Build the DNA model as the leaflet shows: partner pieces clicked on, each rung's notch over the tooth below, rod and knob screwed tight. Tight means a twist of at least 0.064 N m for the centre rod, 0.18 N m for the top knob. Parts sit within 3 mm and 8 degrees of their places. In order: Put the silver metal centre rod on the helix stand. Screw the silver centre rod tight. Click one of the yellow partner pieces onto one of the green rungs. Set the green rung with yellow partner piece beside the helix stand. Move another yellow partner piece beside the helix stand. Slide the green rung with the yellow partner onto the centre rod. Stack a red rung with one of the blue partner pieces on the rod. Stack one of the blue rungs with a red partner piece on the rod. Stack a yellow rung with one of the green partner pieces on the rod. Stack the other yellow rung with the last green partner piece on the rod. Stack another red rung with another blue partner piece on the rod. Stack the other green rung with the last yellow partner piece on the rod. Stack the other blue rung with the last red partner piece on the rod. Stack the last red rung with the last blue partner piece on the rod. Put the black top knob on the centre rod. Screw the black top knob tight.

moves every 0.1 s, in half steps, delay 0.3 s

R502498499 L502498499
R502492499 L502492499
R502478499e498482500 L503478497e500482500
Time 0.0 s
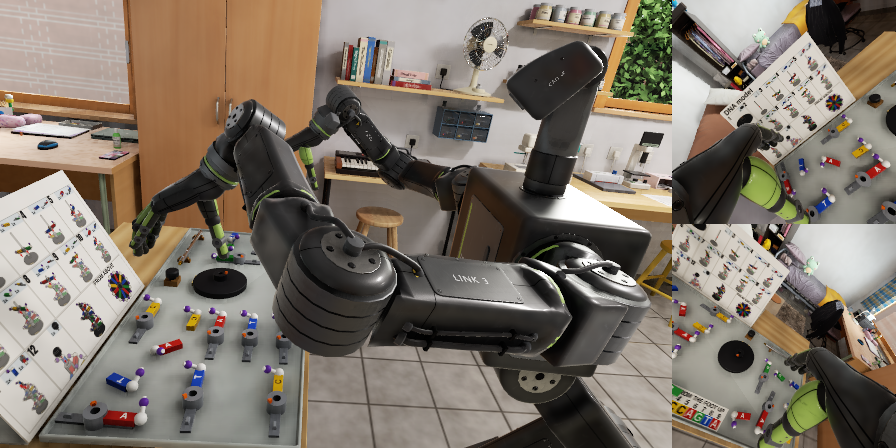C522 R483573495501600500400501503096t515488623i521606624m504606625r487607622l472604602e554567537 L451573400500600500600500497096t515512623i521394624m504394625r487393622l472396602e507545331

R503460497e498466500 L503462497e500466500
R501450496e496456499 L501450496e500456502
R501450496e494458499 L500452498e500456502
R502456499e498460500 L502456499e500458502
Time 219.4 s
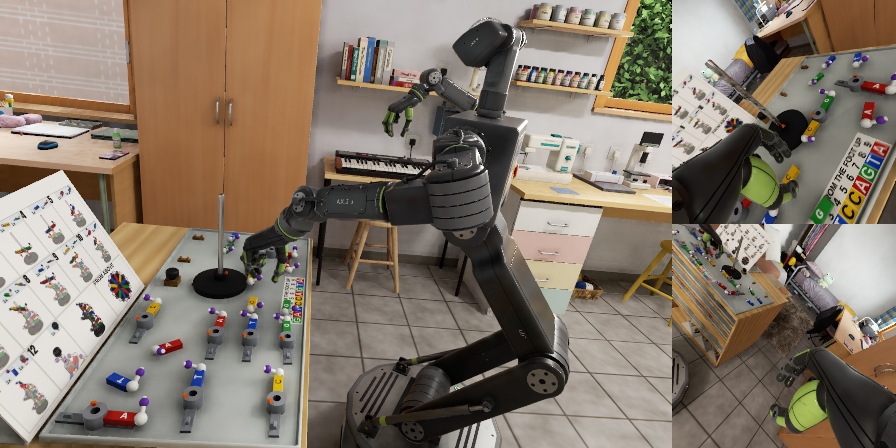C522 R565558635501600500405501470032t515523624i524570626m506570625r490540566l479539560e655541647 L476614459500600503592501460032t515477624i523430626m506430625r490460563l479461558e551541400

L539482543503582495500
L539480549503590495500
L534480556501596496500
L518482562499598496500
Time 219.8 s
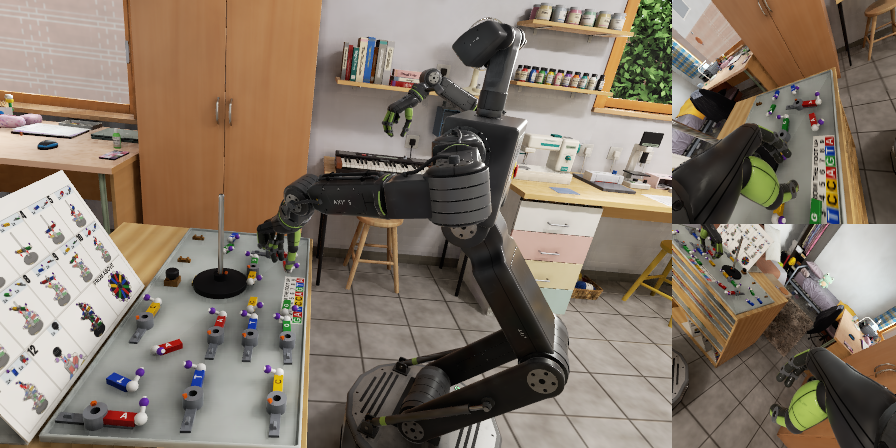C522 R565558635501600500405501470032t515523624i524570626m506570625r490540566l479539560e655541647 L486608468503600503550501414032t515477624i523430626m506430625r490460565l479461559e551540400

L497486563499598496500
L472494557499596496500
L453500548497592495500
L443504537497588495500e390512613
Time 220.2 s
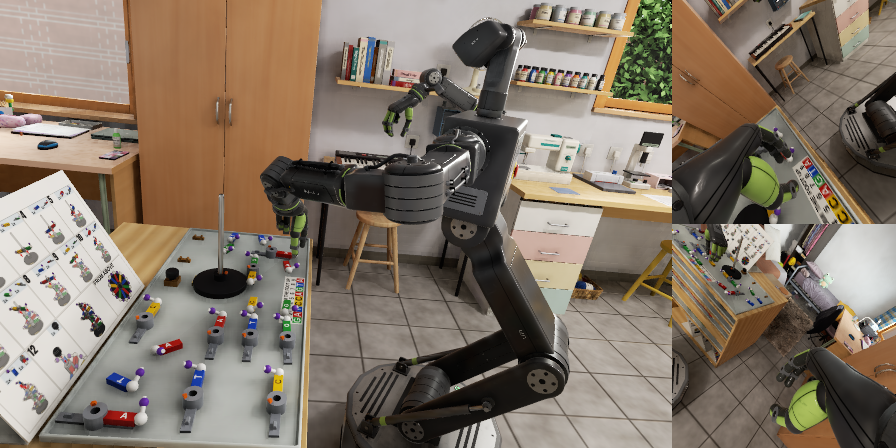C522 R565558635501600500405501470032t515523624i524570626m506570625r490540566l479539560e655541647 L491604480506600499481501402032t515477624i523430626m506430625r490460566l479461559e536543406

L437506528497584497500e407502617
L437508523498578500500e424496617
L438512524498570501500
L438518524495562503500
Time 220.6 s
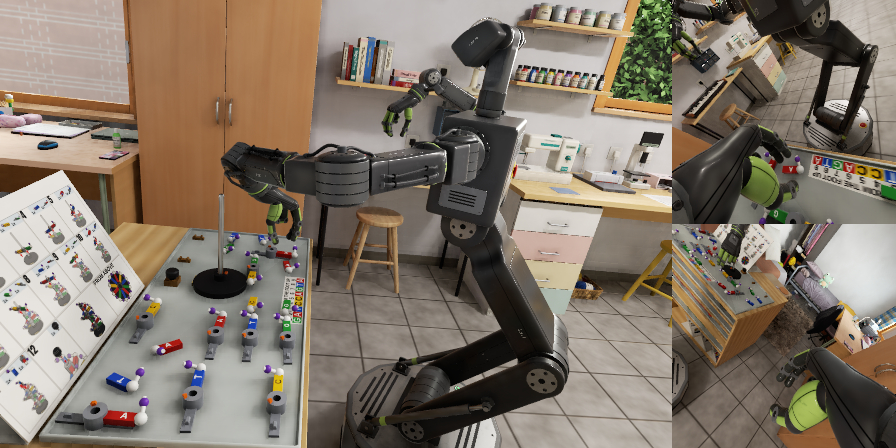C522 R564558635501600500405501470032t515523624i524570626m506570625r490540566l479539560e655540647 L480604489507600494422501437032t515477624i523430626m506430625r490460566l479461559e510547427

L447526524496550501500
L462536521498530501500
L477538517497514503500
L493534511
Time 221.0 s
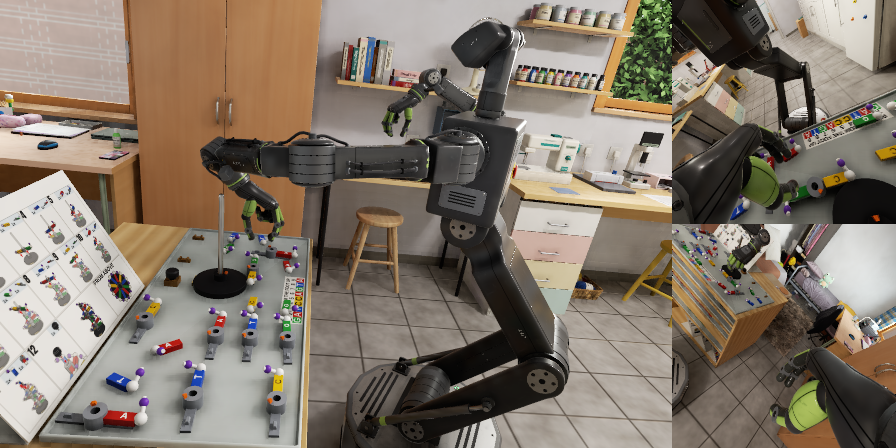C522 R565558636501600500405501470032t515523624i524570626m506570625r490540566l479539560e654541647 L466608495503599490401501483032t515477624i523430626m506430625r490460566l479461559e496547452

L502526507500500502500
L505518503
L506510501
hold
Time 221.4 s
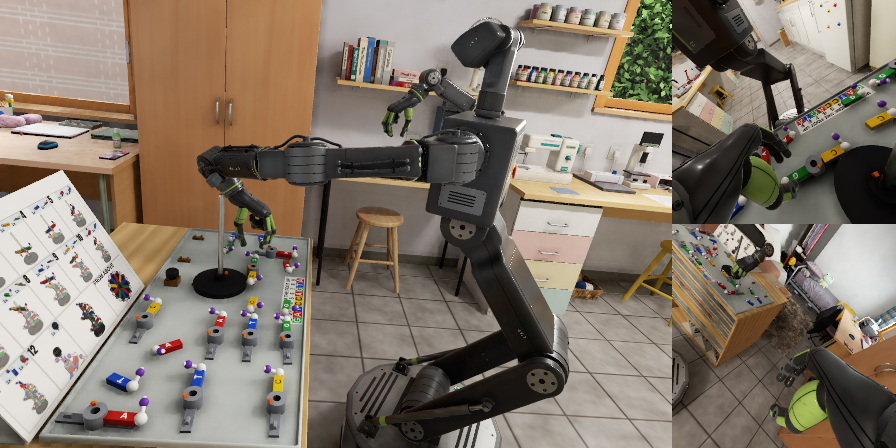C522 R565558636501600500405501470032t515523624i524570626m506570625r490540566l479539560e655541647 L462616499502599488400501493032t515477624i523430626m506430625r490460566l479461559e494552465

hold
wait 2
L501498496
hold
L501498496
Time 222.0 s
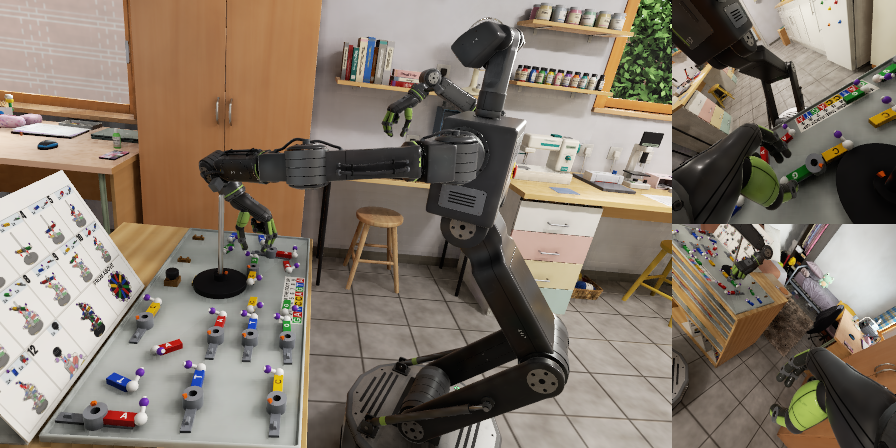C522 R565558636501600500405501470032t515523624i524570626m506570625r490540566l479539560e655541647 L463618500501599488400500493032t515477624i523430626m506430625r490460566l479461559e494553465

hold
hold
L502518499500490500500t500498500i500502500m500502500
L502536500500484502500t500496500i500503500
L502540500501488502500t500498500i500502500
